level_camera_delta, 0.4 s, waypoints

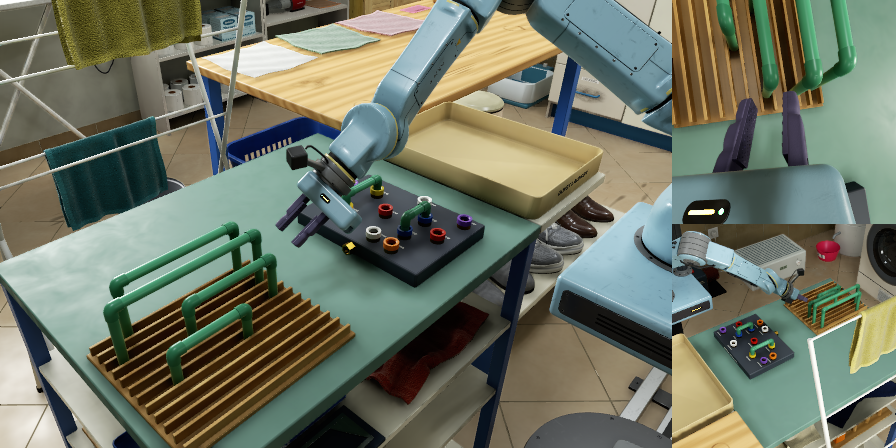R -74 479 734, -69 62 -37, -67 -36 65, 26. Camera 612, 0 54 84, 100 0 0

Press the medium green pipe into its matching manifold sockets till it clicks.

R424514366504501498500
